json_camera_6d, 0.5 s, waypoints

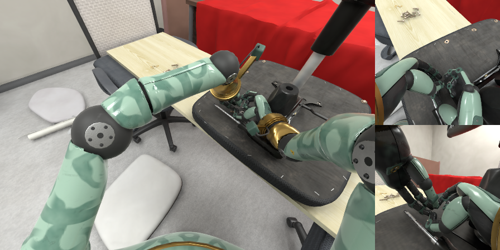R 149 -59 469, -55 -7 83, 42 -89 20, 10, tips 15 22 90, 15 52 91, 5 37 59. L 147 -57 446, 72 44 54, 48 26 -84, 5, tips 16 -42 101, 17 -62 106, 3 -59 106. Camera 416, 0 -63 -78
{"right": {"position": [0.149, -0.059, 0.469], "rotation": [-0.723, -0.456, -0.519, 0.416, -0.887, 0.200], "gripper": 0.010, "thumb": [0.015, 0.022, 0.090], "index": [0.015, 0.052, 0.091], "middle": [0.005, 0.037, 0.059]}, "left": {"position": [0.147, -0.057, 0.446], "rotation": [0.505, -0.863, 0.026, 0.480, 0.255, -0.840], "gripper": 0.005, "thumb": [0.016, -0.042, 0.101], "index": [0.017, -0.062, 0.106], "middle": [0.003, -0.059, 0.106]}}

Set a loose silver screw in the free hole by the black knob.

{"right": {"position": [0.152, -0.057, 0.470], "rotation": [-0.723, -0.456, -0.519, 0.416, -0.887, 0.200], "gripper": 0.008, "thumb": [0.014, 0.023, 0.090], "index": [0.015, 0.052, 0.091], "middle": [0.005, 0.037, 0.061]}, "left": {"position": [0.147, -0.057, 0.446], "rotation": [0.505, -0.863, 0.026, 0.479, 0.255, -0.840], "gripper": 0.005, "thumb": [0.016, -0.042, 0.101], "index": [0.017, -0.062, 0.106], "middle": [0.003, -0.058, 0.106]}}
